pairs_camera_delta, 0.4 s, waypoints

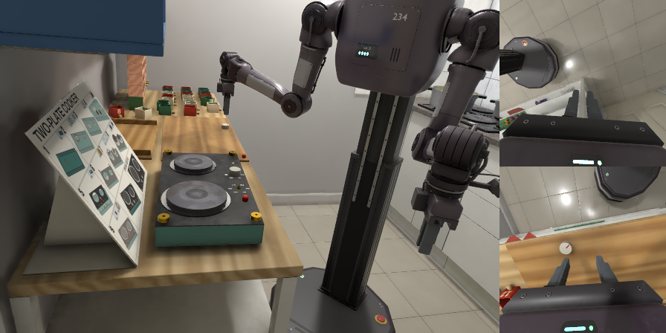R -103 -243 1522, -10 92 39, 12 40 -91, 51. L 349 156 707, -9 91 40, -28 36 -89, 15. Base. Camera 496, 10 -91 -40

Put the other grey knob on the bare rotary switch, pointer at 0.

R: position x=-5 y=+17 z=+57 rotation rx=-1.0 ry=+10.9 rz=+4.5 | L: position x=-1 y=-1 z=+0 | base forward=+0 left=+0 turn_left=+0.0
